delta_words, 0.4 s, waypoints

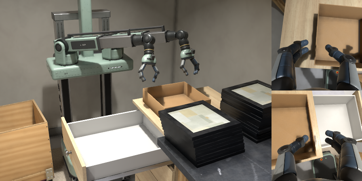R 77 684 1737, -2 84 -54, -94 -19 -27, 45, tips 0 -32 145, 12 31 146, -12 31 146. L 345 684 1853, 21 85 -48, -91 0 -41, 46, tips 0 32 145, 12 -30 147, -12 -31 147. Camera 1023, 0 40 92, 100 0 0

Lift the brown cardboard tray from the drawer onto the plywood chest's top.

R left 2 up 6 away 4 tipaway 0 open 1t500499500i500501500m500500500 L left 2 up 6 away 4 tipaway 0 open 1t500501501i500499500m500500500
